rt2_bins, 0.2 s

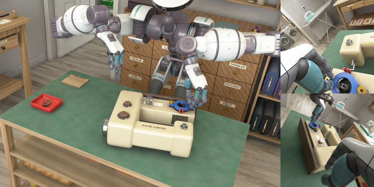R 687 -70 204, 0 0 -100, 46 89 0, 5, tips 22 40 153, 24 77 155, 9 54 93. L 678 322 139, 0 2 -100, -53 -85 -2, 6, tips 23 -42 153, 33 -66 154, 8 -71 155. Base. Camera 1873 537 874, -80 -31 -52, -41 91 8

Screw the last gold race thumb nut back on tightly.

0 128 128 128 128 128 128 244 128 128 128 128 128 128 128 128 128 128 128 128 128 128 49 255 128 128 128 128 128 128 128 128 128 128 128 128
